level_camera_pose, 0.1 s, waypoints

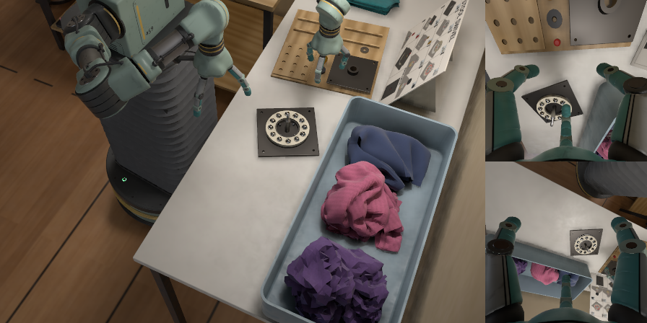R -90 993 873, 0 100 0, 54 0 84, 142, tips 0 -82 147, 71 41 147, -71 41 147. L 229 1195 1141, -1 100 0, 99 1 14, 96, tips 0 60 146, 47 -27 147, -46 -26 146. Base. Camera 2110, -2 83 55, 100 2 0
R477748468500600500554500584142t500500500i500500500m500500500 L557799535499600500599501514096t500500500i500500500m500500500 B500500500

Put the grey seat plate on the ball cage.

L582809553500600500599500516060t500483500i484509500m516509500
